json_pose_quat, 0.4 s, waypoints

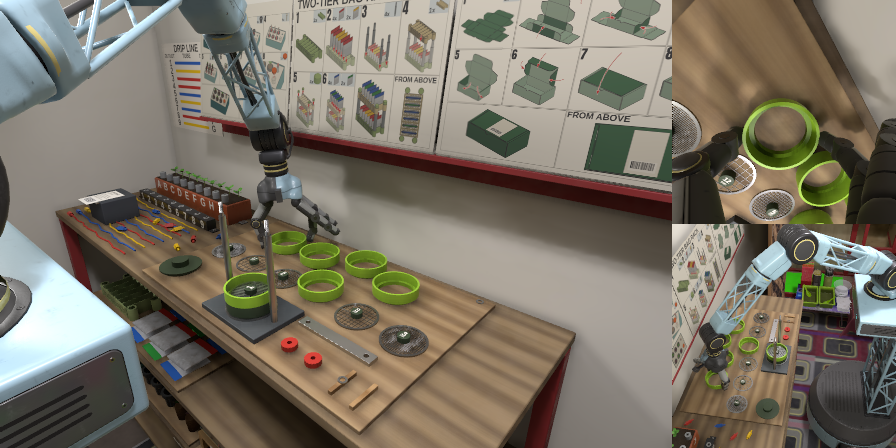R 764 378 821, 7 -7 -99, 72 -68 10, 96, tips 0 -64 176, 30 123 159, 0 55 178, -30 124 157. Base. Camera 81 -400 1275, 69 62 -38, 66 -75 -2
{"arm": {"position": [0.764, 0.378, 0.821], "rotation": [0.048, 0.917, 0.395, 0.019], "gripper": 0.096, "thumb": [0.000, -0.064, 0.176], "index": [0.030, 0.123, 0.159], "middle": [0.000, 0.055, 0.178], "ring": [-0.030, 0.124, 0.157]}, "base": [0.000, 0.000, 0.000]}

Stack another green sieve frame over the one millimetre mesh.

{"arm": {"position": [0.748, 0.373, 0.862], "rotation": [0.048, 0.909, 0.415, 0.021], "gripper": 0.078, "thumb": [0.000, -0.050, 0.176], "index": [0.030, 0.110, 0.169], "middle": [0.000, 0.036, 0.177], "ring": [-0.030, 0.111, 0.168]}}
